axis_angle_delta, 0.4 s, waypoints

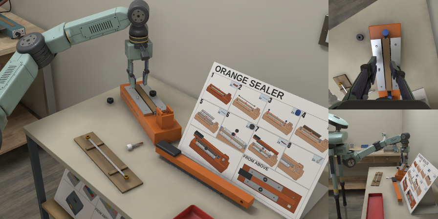R 786 -68 957, -1 0 -100, 88 -47 -1, 34. Base. Camera -86 -970 1630, 63 56 -53, 68 -73 3

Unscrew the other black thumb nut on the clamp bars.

position: 2.3 -5.0 -0.1; rotation: -0.01 -0.02 -1.00 24.9
base: 0.0 0.0 0.0
